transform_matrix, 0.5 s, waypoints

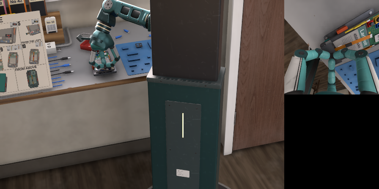R 137 378 35, 1 -2 -100, 85 -52 2, 11, tips 0 -14 136, 12 7 137, -12 7 137. Base. Camera -1395 -237 979, 80 24 -55, 26 -96 -5
matrix: 0.519 0.855 0.012 0.137 0.855 -0.519 -0.016 0.378 -0.008 0.018 -1.000 0.035; gripper: 0.011; thumb: 0.000 -0.014 0.136; index: 0.012 0.007 0.137; middle: -0.012 0.007 0.137
base: 0.000 0.000 0.000

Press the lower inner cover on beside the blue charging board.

matrix: 0.511 0.859 0.019 0.137 0.859 -0.511 -0.026 0.378 -0.013 0.029 -0.999 0.029; gripper: 0.000; thumb: 0.000 -0.010 0.133; index: 0.006 0.003 0.132; middle: -0.006 0.003 0.132
